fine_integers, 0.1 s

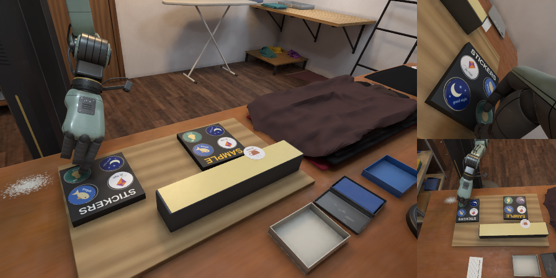R 172 -404 53, -36 -13 -93, 34 -94 0, 12, tips 19 35 149, 20 80 150, 8 53 90, -13 48 80. Base. Camera 430 -871 457, 7 81 -58, 100 -5 6
17216,-40356,5294,29732,5127,-5841,1215,1917,3509,14873,2017,7991,15017,768,5277,8975,-1337,4802,7985,0,0,0

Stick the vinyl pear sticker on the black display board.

16994,-40296,6086,29784,5118,-5887,1375,1902,3411,14921,1909,8355,15128,745,5290,8932,-1340,4801,7997,-2,0,-2
